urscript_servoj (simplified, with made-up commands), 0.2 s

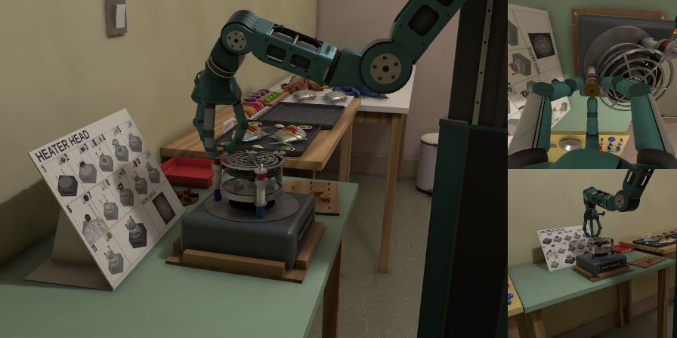R joints 67 27 83 -22 -76 -146, 239 -474 205, 0 1 -100, 21 98 1, 33, tips 0 -25 152, 21 12 152, -22 13 152. Torso joints 839. Base. Camera 1165 191 517, -81 -51 -30, -53 85 1
servoj([1.1663, 0.4626, 1.4413, -0.3895, -1.3286, -2.5503])
rq_move(198)
set_thumb([0.000, -0.025, 0.152])
set_index([0.021, 0.012, 0.152])
set_middle([-0.022, 0.013, 0.152])
set_torso([0.839])
set_base([0.000, 0.000, 0.0000])

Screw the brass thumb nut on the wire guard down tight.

servoj([1.2179, 0.4271, 1.4997, -0.1456, -1.2432, -2.9295])
rq_move(197)
set_thumb([0.000, -0.024, 0.152])
set_index([0.022, 0.012, 0.152])
set_middle([-0.022, 0.012, 0.152])
set_base([0.000, 0.000, 0.0001])
